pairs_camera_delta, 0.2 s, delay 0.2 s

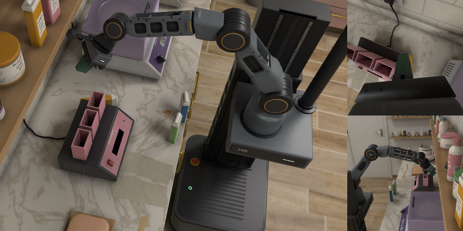R -288 -152 1274, -65 59 47, -35 -79 50, 0. Camera 2097, 12 -56 -82

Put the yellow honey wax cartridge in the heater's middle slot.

position x=+35 y=+10 z=+37 rotation rx=-0.1 ry=+0.8 rz=+0.0 grip=+40
